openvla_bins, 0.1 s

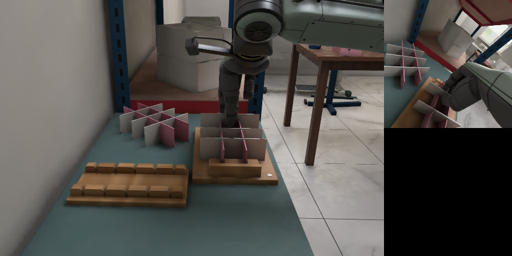R 79 -26 718, -2 88 47, 4 -47 88, 7, tips 19 44 148, 30 69 150, 8 70 149, -14 52 67. Base. Camera 1147, 0 -92 -39

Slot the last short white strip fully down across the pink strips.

129 124 126 128 128 128 15 128 128 128 128 128 128 128 128 128 128 128 128 128 128 128
